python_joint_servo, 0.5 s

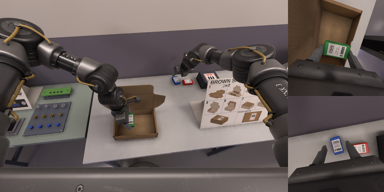R joints 83 18 -117 51 -40 0 -59, 752 -247 78, 43 7 -90, 16 -99 0, 60. L joints 94 17 -117 124 -54 -13 -73, 378 77 125, -2 -21 -98, -100 -9 4, 72. Torso joints 856. Base. Head 0 54. Camera 123 0 692, 58 0 -81, 0 -100 0
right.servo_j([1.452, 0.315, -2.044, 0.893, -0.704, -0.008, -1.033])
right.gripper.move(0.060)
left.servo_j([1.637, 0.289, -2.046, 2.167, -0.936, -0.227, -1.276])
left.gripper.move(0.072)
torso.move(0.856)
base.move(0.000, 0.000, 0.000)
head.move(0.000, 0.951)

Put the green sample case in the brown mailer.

right.servo_j([1.459, 0.323, -2.042, 0.909, -0.708, -0.012, -1.030])
left.servo_j([1.447, 0.190, -2.133, 1.957, -0.833, -0.363, -1.434])
left.gripper.move(0.063)
torso.move(0.852)
